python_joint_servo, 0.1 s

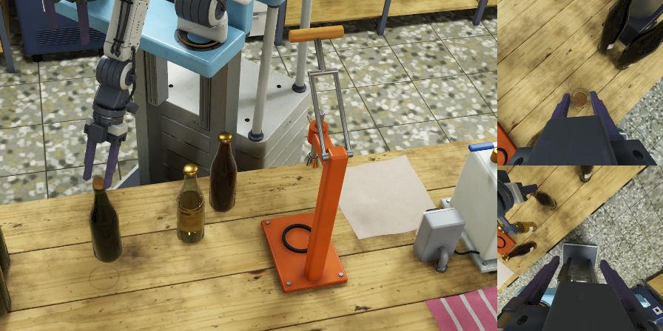R joints -36 8 101 0 71 36, 577 33 463, 0 0 -100, 0 -100 0, 80. L joints 6 29 120 0 6 0, 753 235 265, 42 4 -91, 11 -99 0, 39. Torso joints 864. Camera 1538 1015 1414, -62 -33 -71, -52 85 6
right.servo_j([-0.634, 0.139, 1.755, 0.000, 1.247, 0.633])
right.gripper.move(0.080)
left.servo_j([0.105, 0.505, 2.087, -0.003, 0.113, 0.004])
left.gripper.move(0.039)
torso.move(0.864)

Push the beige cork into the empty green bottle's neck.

left.servo_j([0.109, 0.482, 2.256, -0.032, -0.225, 0.032])
left.gripper.move(0.000)
